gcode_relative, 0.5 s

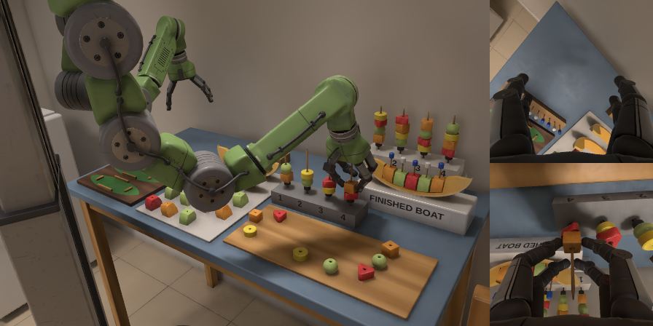R 579 -183 103, 34 18 -92, -47 88 0, 26, tips 19 -20 147, 18 23 146, -18 9 143, -18 -10 143. L 363 478 175, 15 14 -98, 94 -31 10, 126, tips 18 74 147, 18 -74 147, -18 -74 147, -18 74 147. Base. Camera 37 -910 583, 31 85 -43, 92 -38 -8

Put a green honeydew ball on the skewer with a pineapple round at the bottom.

T1 G91 G1 X0.4 Y-0.6 Z9.4 A0.0 B0.0 C0.0 S31.8
T1 M100 (thumb) 0.0 -1.8 0.0
T1 M100 (index) 0.0 -1.3 0.1
T1 M100 (middle) 0.0 9.8 3.2
T1 M100 (ring) 0.0 -9.6 3.3
